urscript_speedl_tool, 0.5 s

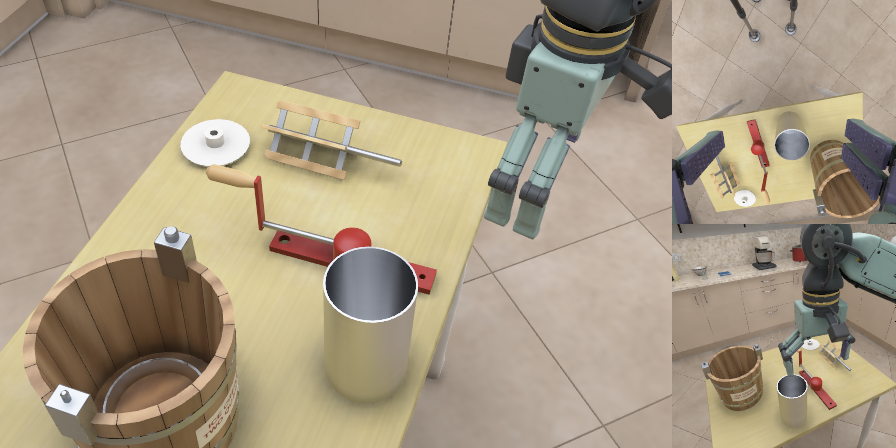R 183 474 475, 0 100 0, -53 0 -85, 120. Base. Camera 887, 0 75 66, 100 0 0

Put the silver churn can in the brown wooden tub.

speedl(in_tool([0.000, 0.000, 0.000, 0.00, 0.00, 0.00]), a=5)
rq_move(0)
set_base([0.187, -0.049, 0.000])
